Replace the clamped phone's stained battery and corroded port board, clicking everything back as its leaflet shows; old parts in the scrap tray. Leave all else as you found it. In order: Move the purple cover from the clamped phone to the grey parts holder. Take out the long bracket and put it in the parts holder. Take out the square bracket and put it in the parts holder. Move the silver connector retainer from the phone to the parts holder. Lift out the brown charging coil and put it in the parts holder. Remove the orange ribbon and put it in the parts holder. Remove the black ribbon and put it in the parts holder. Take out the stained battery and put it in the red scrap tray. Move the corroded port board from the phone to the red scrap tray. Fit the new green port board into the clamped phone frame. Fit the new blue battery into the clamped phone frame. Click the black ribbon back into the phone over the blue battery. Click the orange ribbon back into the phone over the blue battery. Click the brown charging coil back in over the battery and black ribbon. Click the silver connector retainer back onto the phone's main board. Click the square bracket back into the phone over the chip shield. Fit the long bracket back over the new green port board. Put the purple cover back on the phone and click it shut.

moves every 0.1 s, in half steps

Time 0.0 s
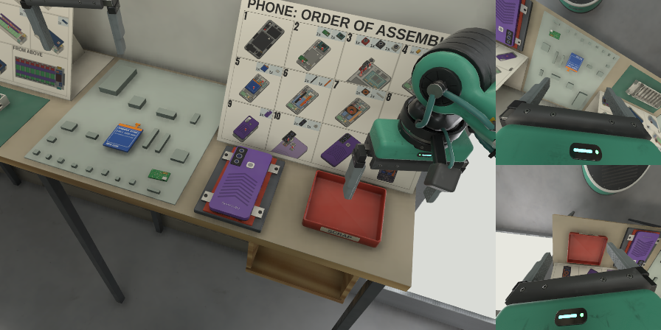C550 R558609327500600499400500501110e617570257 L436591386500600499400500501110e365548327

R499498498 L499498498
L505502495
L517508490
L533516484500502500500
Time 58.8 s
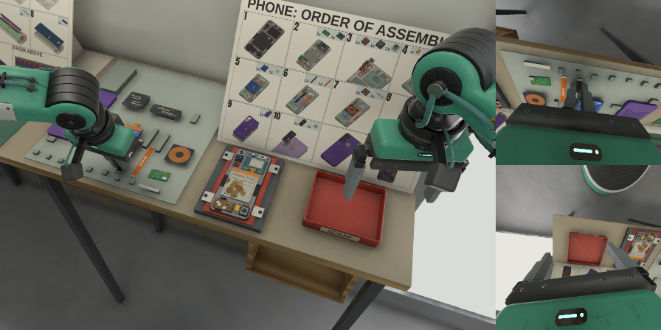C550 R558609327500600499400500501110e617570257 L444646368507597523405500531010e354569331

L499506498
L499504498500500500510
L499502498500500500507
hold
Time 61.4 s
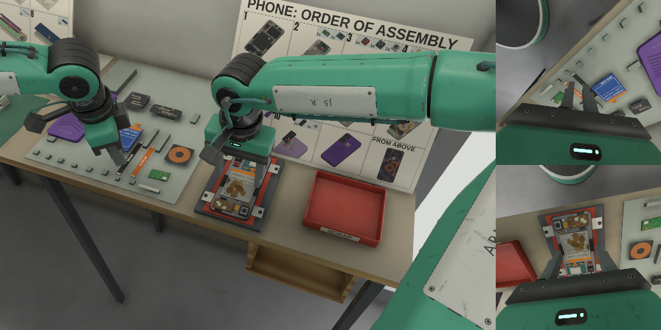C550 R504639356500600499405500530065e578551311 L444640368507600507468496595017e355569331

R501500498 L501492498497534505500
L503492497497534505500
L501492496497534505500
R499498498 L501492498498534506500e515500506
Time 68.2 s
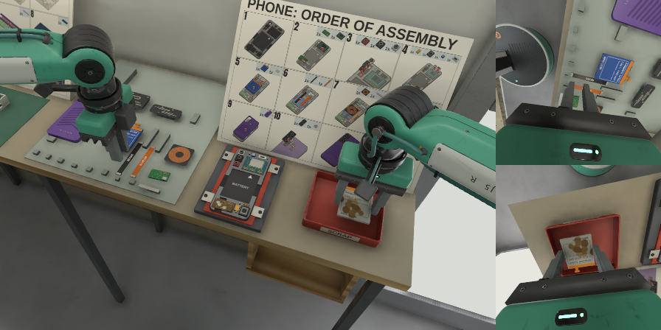C550 R557640343500600500405500531057e614574270 L445637367500600499523501597017e360569333

R496512499500502500500
R497518497
R497520497
R497518497500500500500
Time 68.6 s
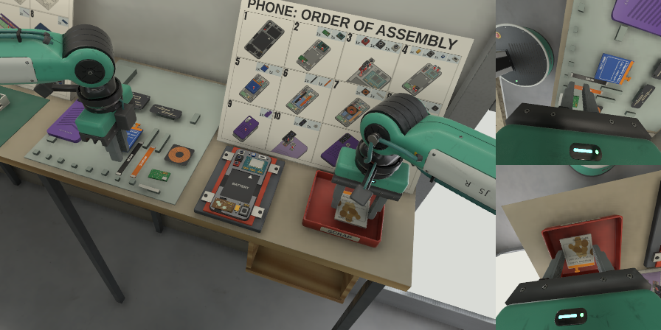C550 R557644343500600500405500531057e614575271 L445637367500600499523501597017e360569333

R497514497e500514506
R499510498
R499506498
R498504499
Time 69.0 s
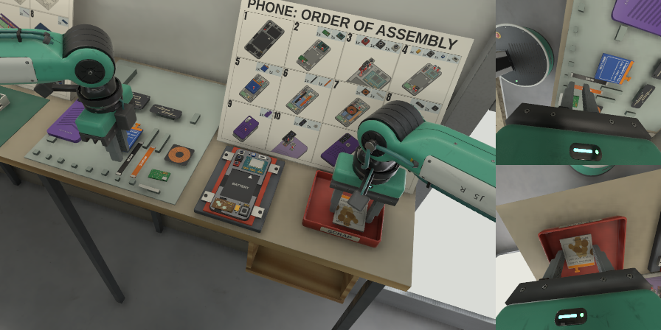C550 R557647343499600500405500531057e614577271 L445637367500600499523501597017e360569333

R499502498500500500510
R499500498500500500507
hold
hold
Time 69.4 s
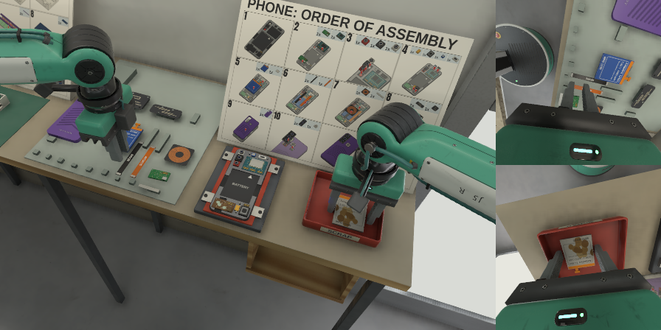C550 R557647343499600500405500531064e614578271 L445637367500600499523501597017e360569333

hold
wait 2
R498488499
R499478498
R499468498
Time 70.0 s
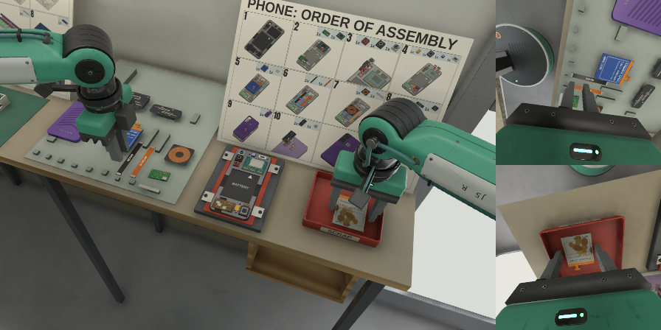C550 R557645343499600500405500531064e614577271 L445637367500600499523501597017e360569333

R497462497500502500500
R490464497500506500500
R482472497500510500500
R474478497498518499500
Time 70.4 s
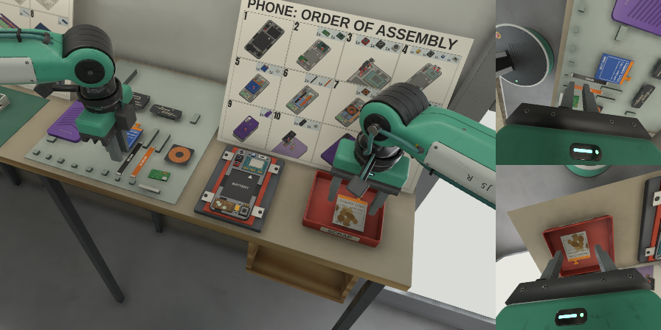C550 R554638343499600499407500537064e614576271 L445637367500600499523501597017e360569333

R466482497500526500460
R457484497500532500460
R452486496500536500464e484476531
R450490495500538500500e481472532
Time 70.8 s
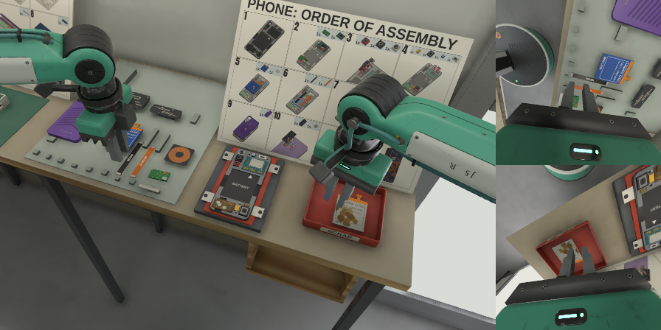C550 R545635343499600500419500559015e611572277 L445637367500600499523501597017e360569333

R452492496500538500500
R452494496500538500500
R449494497500538500500
R450496495500536500500
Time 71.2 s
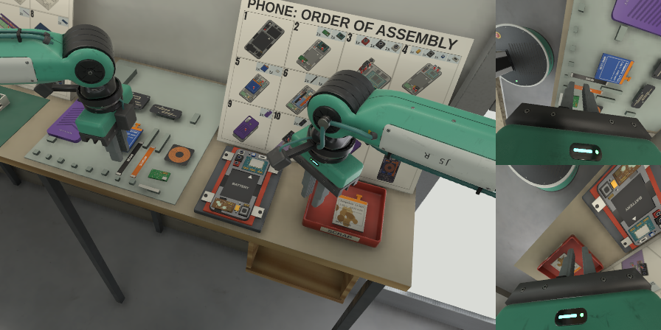C550 R535634342500600499440500580015e607567284 L445637367500600499523501597017e360569333

R450496495500536500500
R450498495500538500500
R449498497500538500500e472480538
R449500497500536500500e470478538
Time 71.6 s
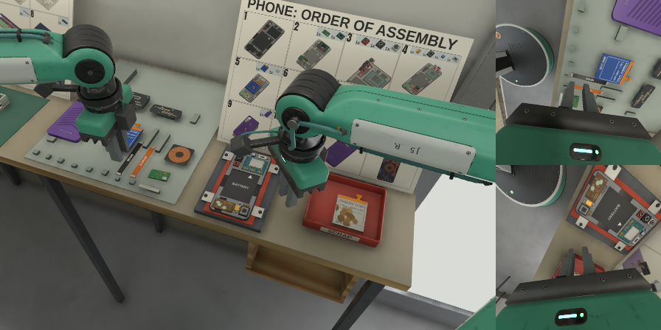C550 R524634342500600499464501593015e602563292 L445637367500600499523501597017e360569333

R450500495502536501500e468480535
R452500496502538501500e468482535
R452500496500538500500e466484537
R450502495500536500500e466484537
